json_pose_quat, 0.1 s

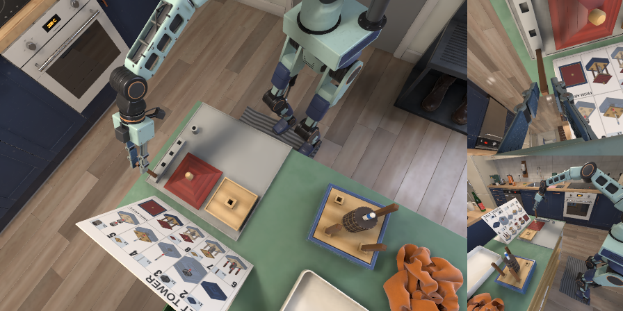R 820 21 156, 48 16 -86, -32 95 0, 27. Base. Camera 679 473 879, -13 -35 -93, -78 62 -13
{"arm": {"position": [0.820, 0.021, 0.156], "rotation": [0.259, -0.159, 0.952, 0.042], "gripper": 0.027}, "base": [0.000, 0.000, 0.000]}

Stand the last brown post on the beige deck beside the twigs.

{"arm": {"rotation": [0.259, -0.160, 0.952, 0.042], "gripper": 0.001}}
